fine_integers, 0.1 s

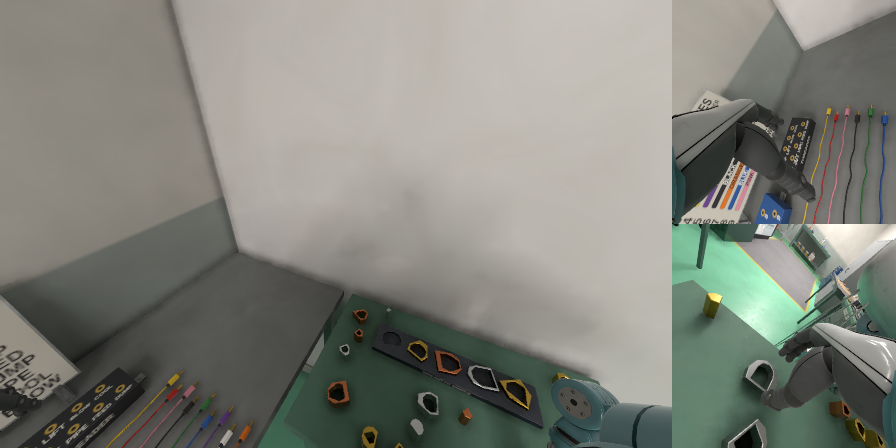R 16 -416 49, 0 0 -100, -59 81 0, 62, tips 15 9 125, 23 85 125, 6 85 125. L 409 341 257, 0 0 -100, -100 0 0, 96, tips 15 12 123, 21 -106 124, 4 -106 125. Base. Head -25 30. Camera 108 -38 691, 79 -37 -50, -42 -91 0
1647,-41574,4876,-9775,29850,-18,6152,1525,857,12459,2340,8504,12536,641,8515,12522,40859,34120,25685,22211,-22215,-2,9600,1521,1200,12309,2116,-10567,12423,410,-10621,12529,0,0,0,-4349,5228

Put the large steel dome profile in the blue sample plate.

993,-42064,3216,-9779,29856,-15,5296,1526,1264,12458,2341,8008,12536,641,8018,12522,40851,34119,25695,22207,-22221,-1,9600,1521,1200,12309,2116,-10567,12423,410,-10621,12529,-7,8,-1,-4327,5246
